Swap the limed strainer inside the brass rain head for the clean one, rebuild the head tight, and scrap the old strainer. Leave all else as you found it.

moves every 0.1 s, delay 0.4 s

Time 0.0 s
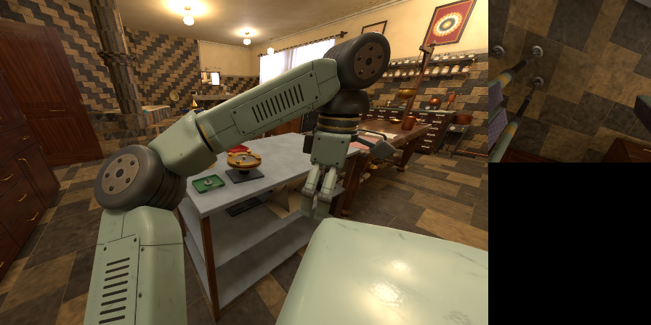C523 R541554325500600500557500582120e462535309 E445524

hold
R500498500
R500493500e500493500
R500487500e500486500
R500481500e500481500
R500476500e501479499
R500476500e502479499
R500479500e501480500
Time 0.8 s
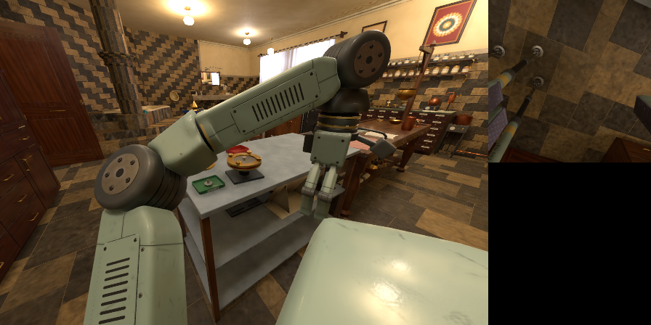C523 R541554325500600500557500582120e462536309 E445524

R500481500e500481500
R500481500e500481500
R500482500e499481500
R500482500e499481500
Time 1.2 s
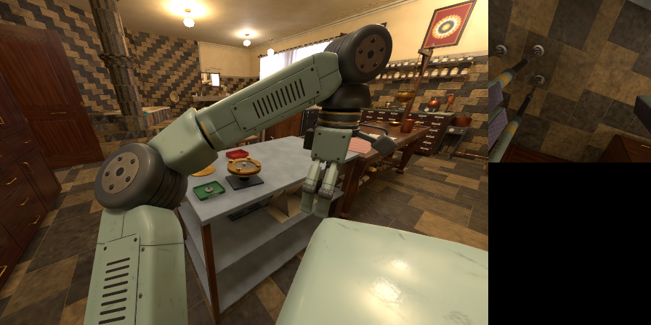C523 R540552325500600500557500582120e463535309 E445524

R500481500e500481500
R500481500e500481500
R500481500e500481500
R500482500e500481500
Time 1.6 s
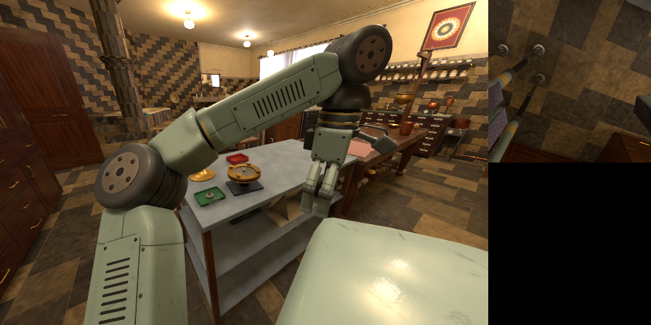C523 R541553325500600500557500582120e463536309 E445524

R500482500e500481500
R500483500e499482501
R500486500e498483502
R500493500e498489501
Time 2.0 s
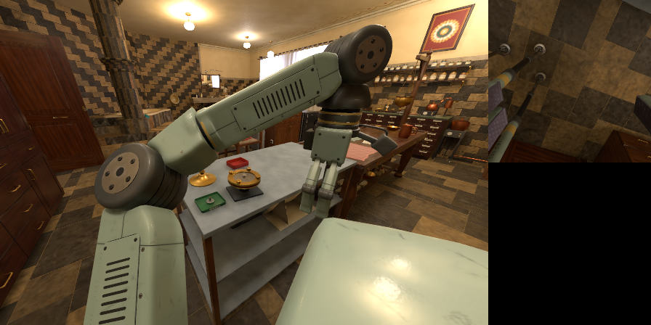C523 R541553325500600500557500582120e463535309 E445524

hold
hold
hold
hold
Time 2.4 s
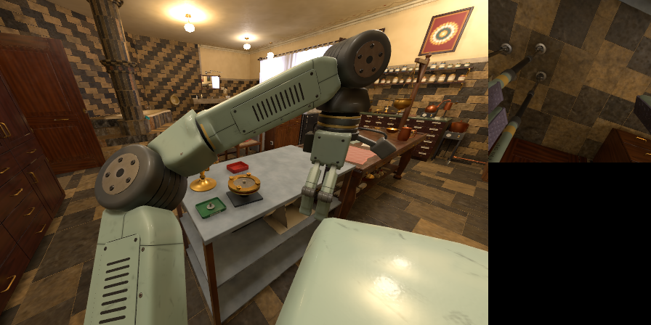C523 R541554325500600500557500582120e462536309 E445524

R500499500
hold
B500498500
B500495500
B500492499
B500489499
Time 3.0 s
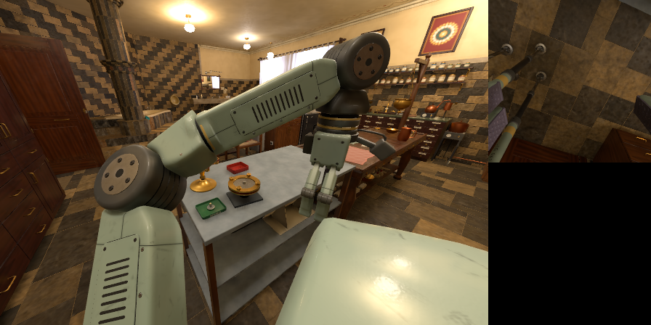C523 R541555325500600500557500582120e462535309 E445524

B500487499
B500485499
B500482498
B499480498
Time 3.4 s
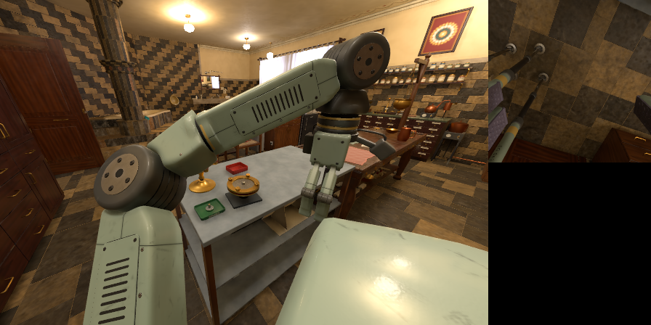C523 R540555325500600500557500582120e462535308 E445524

B499478498
B500476498
B500474498
B500472498
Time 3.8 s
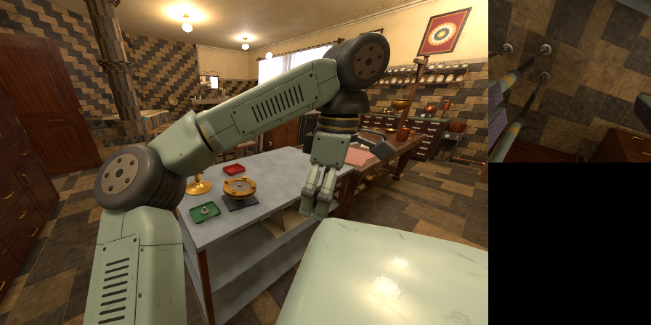C523 R540555325500600500557500582120e461535308 E445524

B500470498
B500468497
B499466497
B499464497
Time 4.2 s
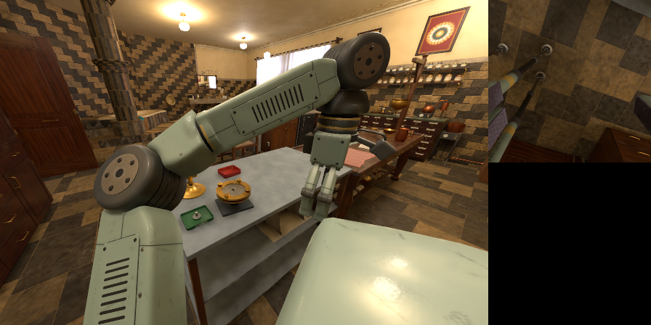C523 R541555325500600500557500582120e461535308 E445524

B499463497
B500461497
B500461497
B500460497
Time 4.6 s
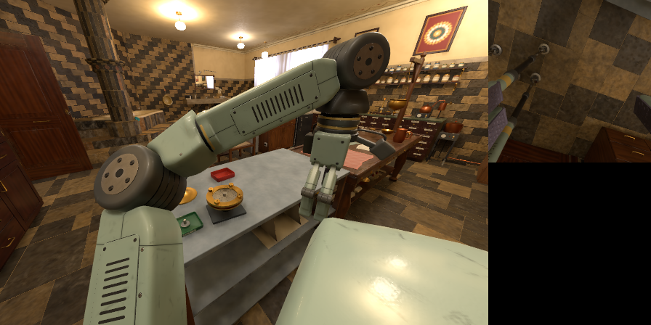C523 R540555325500600500557500582120e461535307 E445524

B499459497
B499457496
B499457496
B500455496
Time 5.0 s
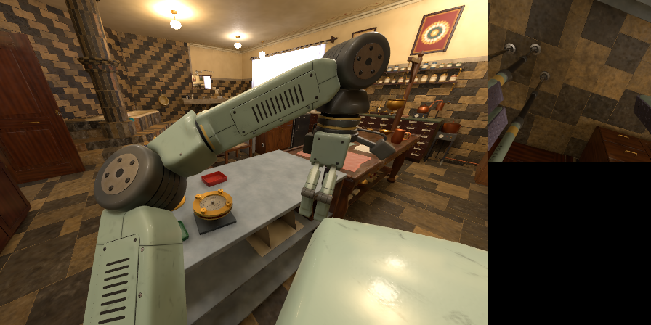C523 R541555325500600500557500582120e461535307 E445524

B500456497
B499454497
B499454496
B499455496
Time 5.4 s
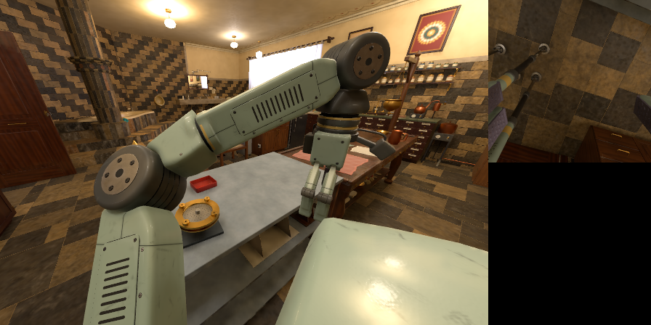C523 R540555325500600500557500582120e460535307 E445524

B500456496
B500455496
B499456496
B499456497
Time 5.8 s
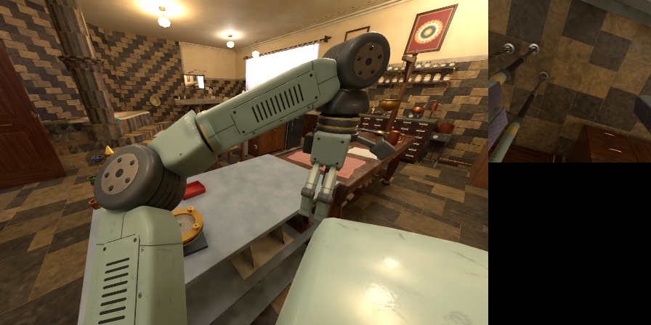C523 R540555325500600500557500582120e460535307 E445524

B500456497
B500457497
B499458496
B499459496
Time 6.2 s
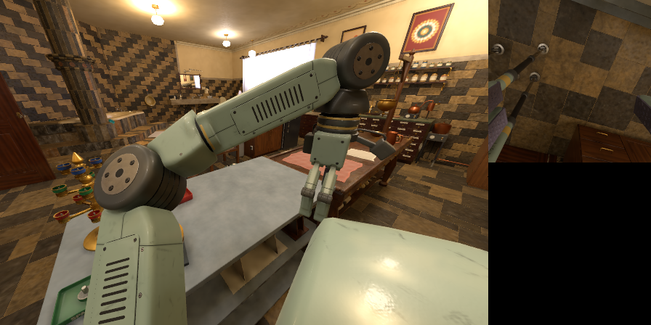C523 R540555325500600500557500582120e460535307 E445524

B499460497
B500461497
B500463497
B500466497
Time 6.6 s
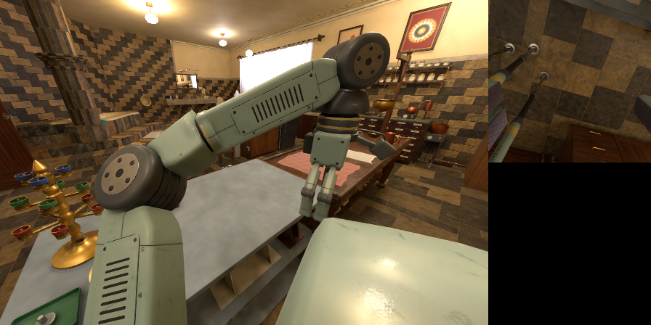C523 R540554325500600500557500582120e460535307 E445524

B499467497
B499469497
B500470498
B500472498
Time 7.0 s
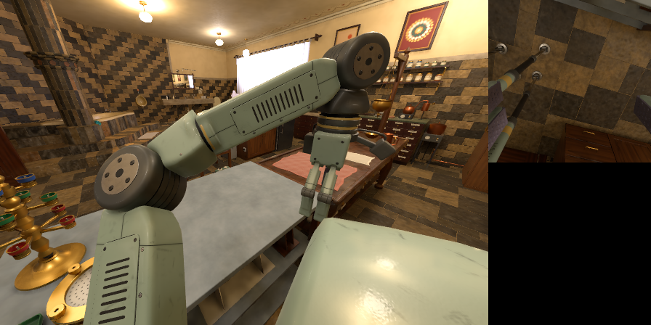C523 R541555325500600500557500582120e461535307 E445524

B500475498
B500477498
B500479498
B499481498
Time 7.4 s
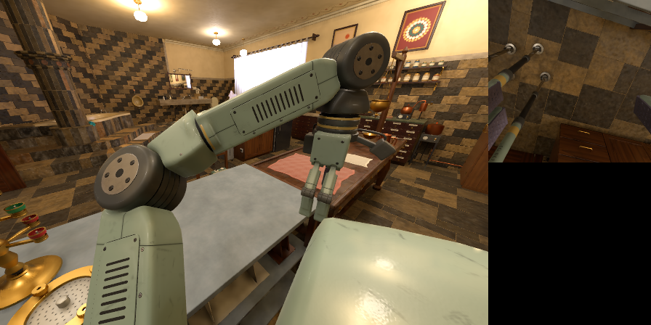C523 R540555325500600500557500582120e461535308 E445524

B499483499
B500485499
B500488499
B500490499
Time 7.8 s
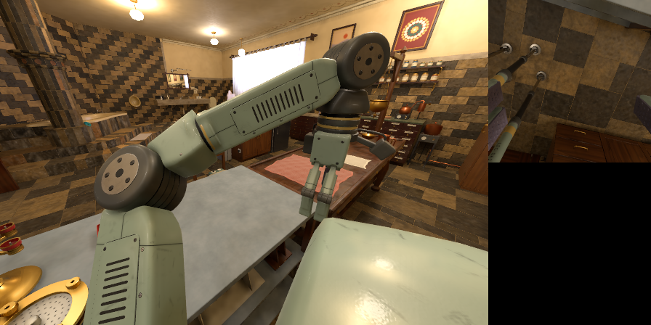C523 R541555325500600500557500582120e461535308 E445524

B500493500
B500496500
hold
hold
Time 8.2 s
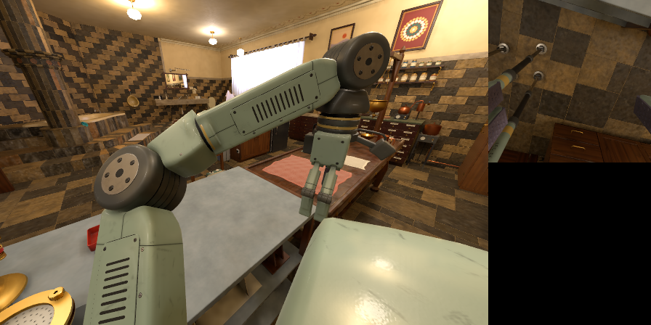C523 R541555325500600500557500582120e462535308 E445524

hold
E513505
E539515
E573528
E604540
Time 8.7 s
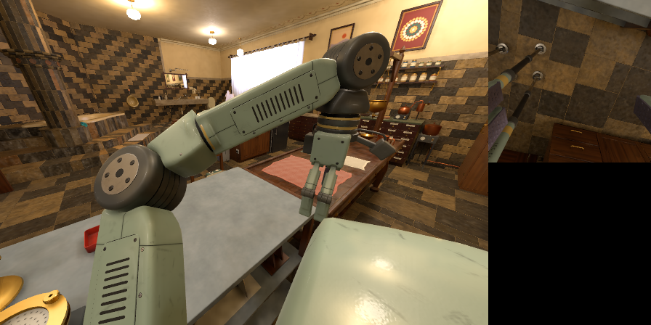C523 R540554325500600500557500582120e462535309 E445524

E625549
E632551
E622547
E600538
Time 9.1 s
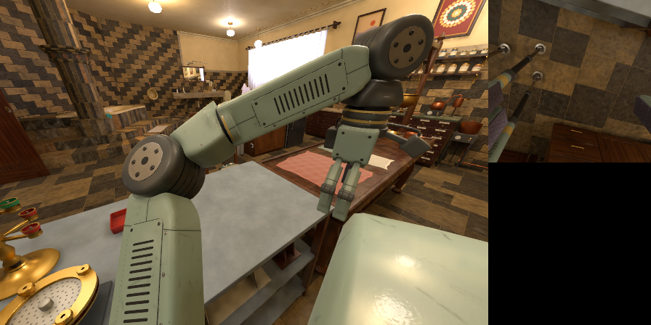C526 R553553319500600500567500574120e473534314 E452527

E566526
hold
hold
hold
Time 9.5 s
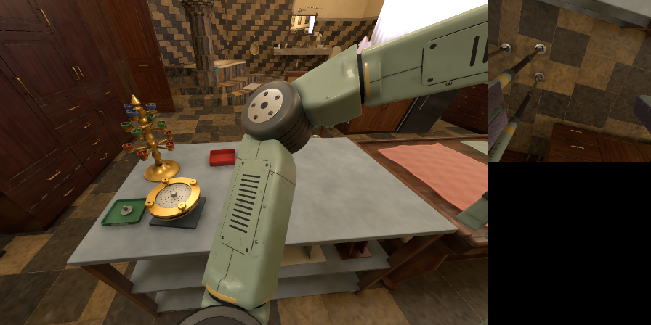C538 R591549280500600500596500528120e520530317 E484539

hold
hold
hold
R493504510500500500460
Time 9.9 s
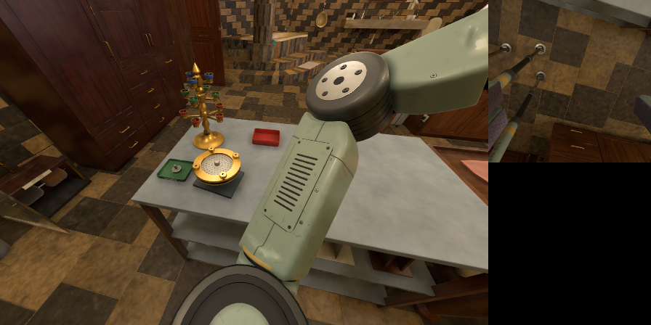C543 R600548259500600500600500506120e539528311 E497544

R486508521500501500460
R478511531500501500460
R471513538500501500460
R468514540500502500460e461517527
R466515540500502501460e456514523
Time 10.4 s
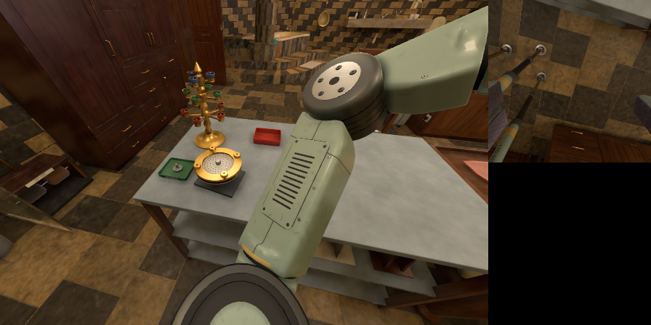C543 R598549261500600500600500506119e537529312 E497544

R465515538500503501460e453513519
R464514537500503501461e452514515
R463514537500504501500e450513511
R463514536500504501500e449513507
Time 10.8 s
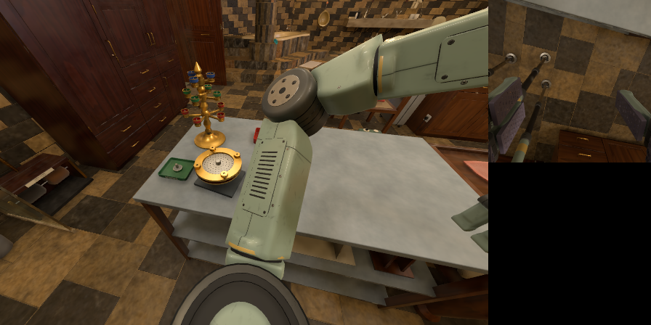C543 R585555277501600500600499503087e524536324 E497544

R462513534501504501500e448511502
R461513533501504501500e447511498
R460513533500504501500e447513495
R460513532500504501500e449512491
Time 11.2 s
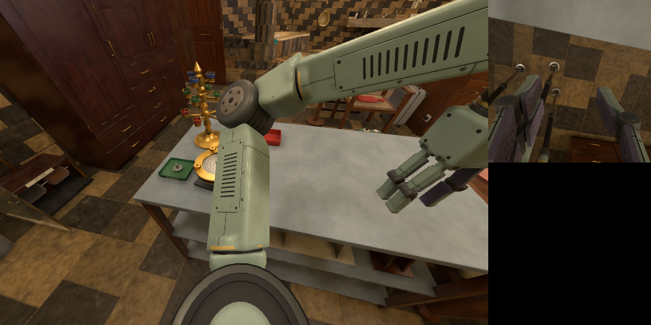C543 R569562294501600499600499498051e501543331 E497544

R460513531500504500500e449511486
R459513530500505500500e450510482
R457513530501505501500e449504475
R457512528501504501500e450496467
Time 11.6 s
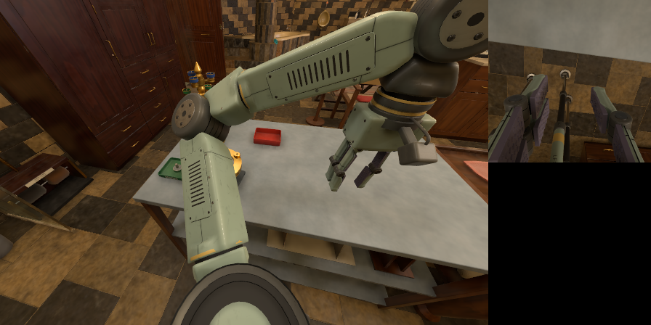C543 R551567309500600499600500491044e478549331 E497544

R456512527500505501500e452493462
R455512527500505501500e458491459
R456512526501504500500e464490458
R456511524501504500500e470490459
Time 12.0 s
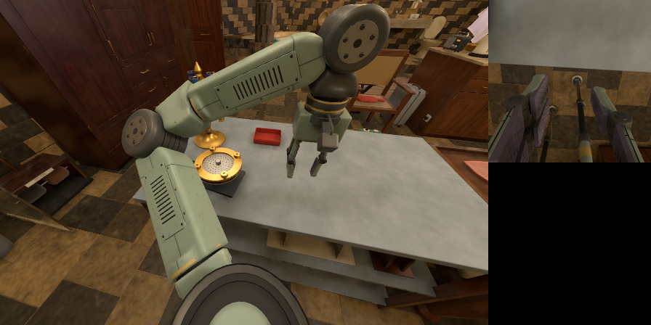C543 R533573322500600500599500484044e455553323 E497544

R453511524500504500500e474499466
R453512523500504500500e479502470
R453512522501504501500e481506474
R453511520501504501500e484511480
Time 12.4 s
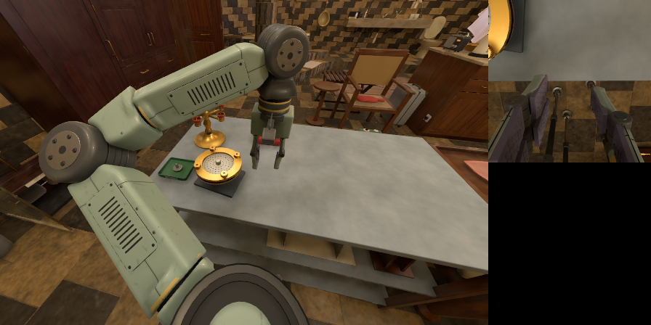C543 R513579334500600500597500478044e436550305 E497544

R453511519e486504477
R452512518500502500500e488503478
R450511517501502501500e489510483
R452512515501502501500e490514487
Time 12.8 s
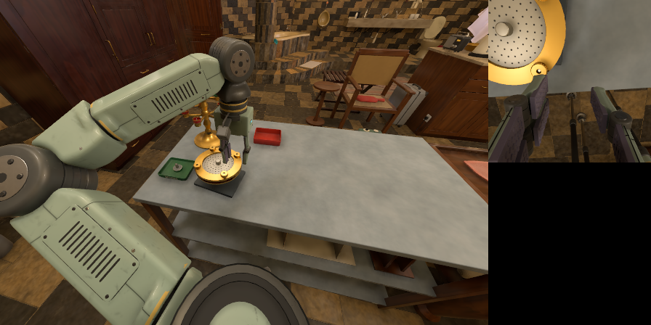C543 R492584344500600500596500472044e426551291 E497544

R460511512
R472509507500501500500
R485505503
hold
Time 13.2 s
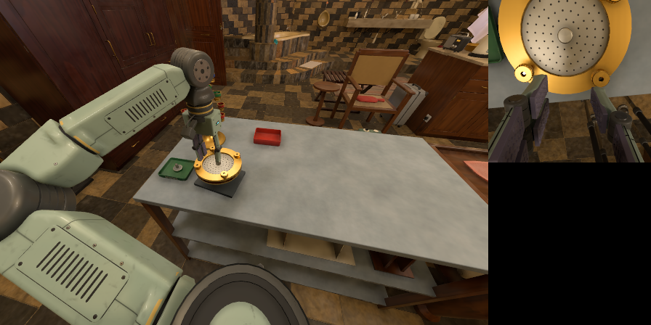C543 R470589351500600500595500469044e420554282 E497544

hold
hold
hold
hold
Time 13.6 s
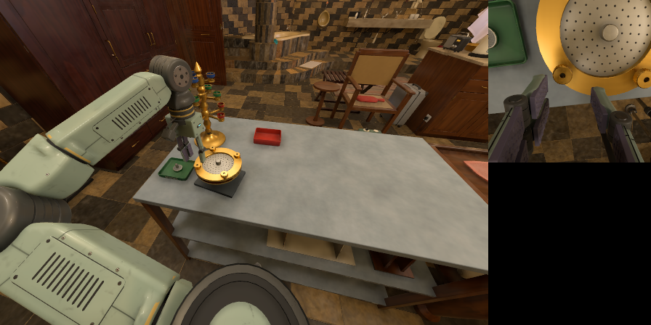C543 R459593354501600500595499467044e417559279 E497544

R501500501
hold
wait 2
R498508503500501500500
R496517505
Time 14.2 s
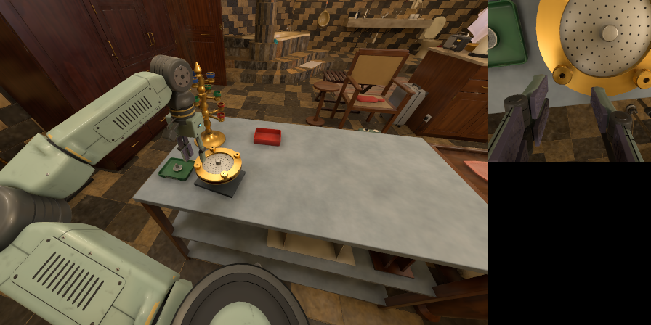C543 R460592354500600500595500467044e417559279 E497544

R496522505500501500500
R497523504500502501500
R499519502
R500513500501502500500
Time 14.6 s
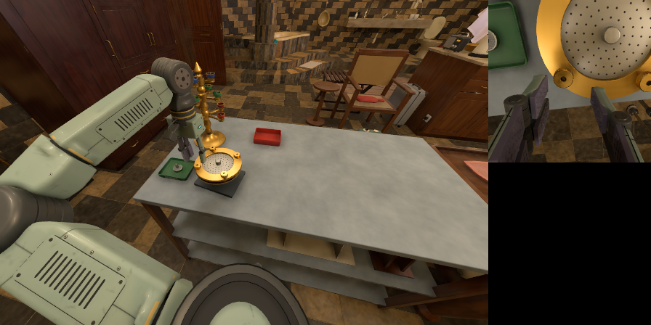C543 R459595355500600500594500467044e417560280 E497544

R499507500
R500502500
hold
R500500500500500500460
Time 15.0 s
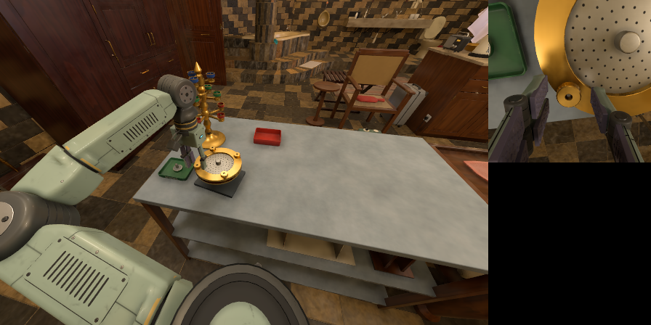C543 R458604356500600500594500465044e416565280 E497544

R500500500500500500460
R500500500500500500460
R500500500500500500461
hold
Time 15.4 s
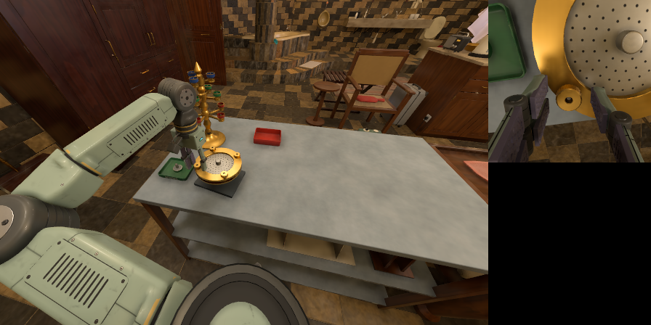C543 R458605356500600501593500464044e416566279 E497544

hold
hold
hold
hold
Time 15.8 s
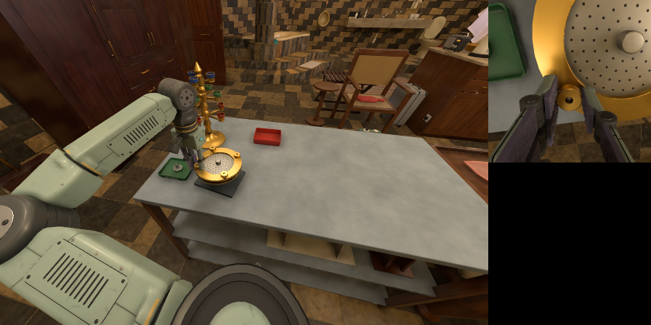C543 R458605356500600501593501464024e416566279 E497544

hold
hold
hold
hold
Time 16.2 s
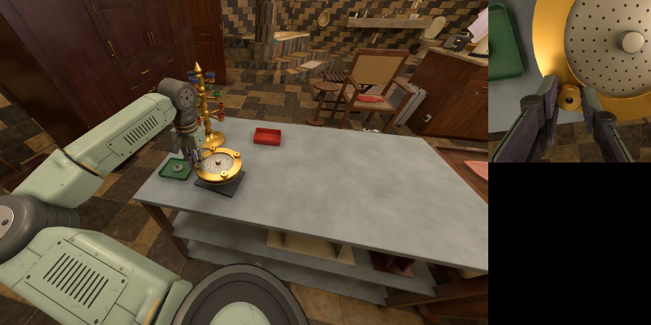C543 R458605356500600501593500464023e416566279 E497544

hold
hold
R499500500
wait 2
R499500500500475500500
R499500500500450500500
R499500500500441500500
R499500500500441500500e503482495
R499500500500440500500
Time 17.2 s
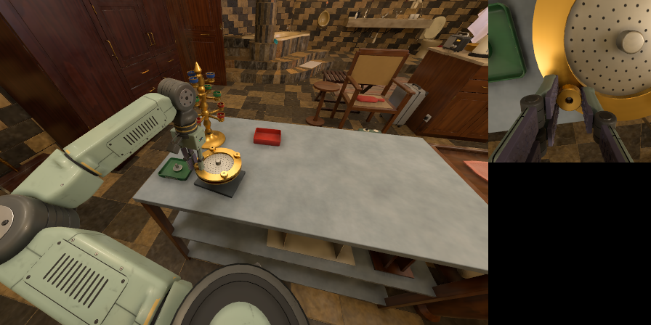C543 R458605356500600500595500468023e416566279 E497544

R499500499500440500500
R499500499500441500500
R499500499499441500500
R499500499499440500500
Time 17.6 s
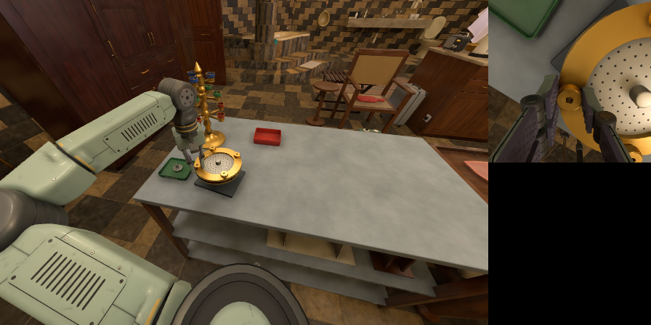C543 R458605356500600500585500553023e417560278 E497544

R499500499500440500500e502493498
R499500499500440500500e501497499
R499500499500441500500e499502500
R499500499500439500500e500500499
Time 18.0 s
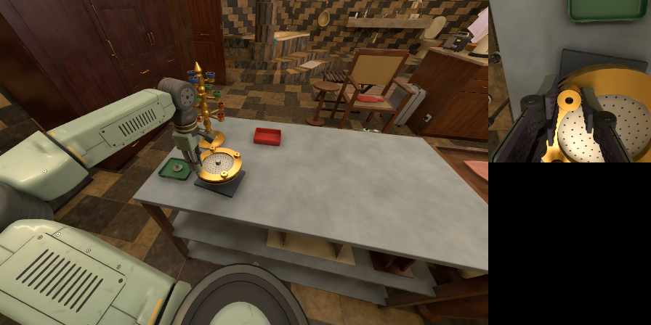C543 R458605356500600500512500599023e418552276 E497544

R500500499500439500500e499503500
R500500499500439500500
R500500499500440500500e499501499
R500500499500441500500e499501499
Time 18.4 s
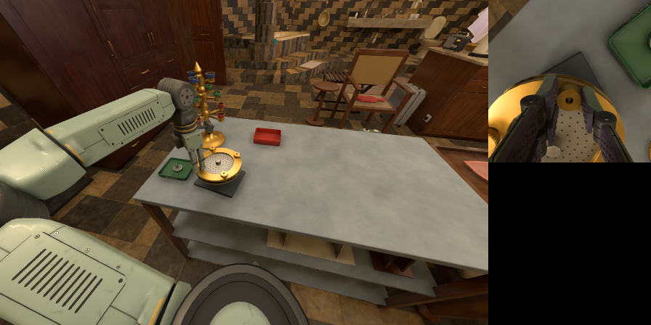C543 R458605356500600500431500572023e419551275 E497544

R500500499500441500500e499503500
R500500499500440500500e500499499
R500500499500440500500e500500499
R500500499500440500500e500499499
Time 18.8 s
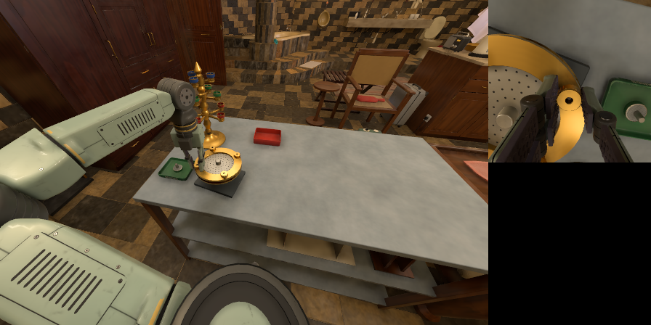C543 R458605356500600500400500490023e419550275 E497544

R500501500500442500500e499502500
R500501500500441500500e499501499
R500501500500440500500
R500501500500441500500e500499499
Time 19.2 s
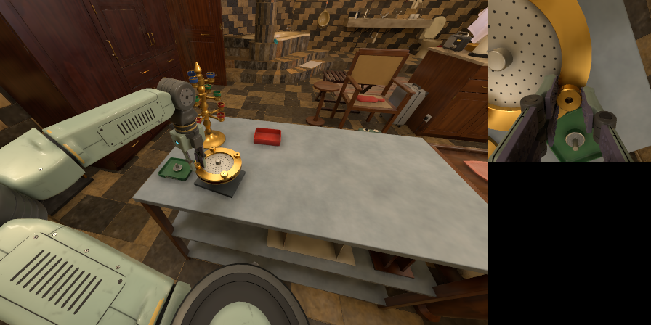C543 R458605356500600500446500416023e419550275 E497544

R500501500500444500500
R499501500500466500500
R499501500500488500500e500500499
hold
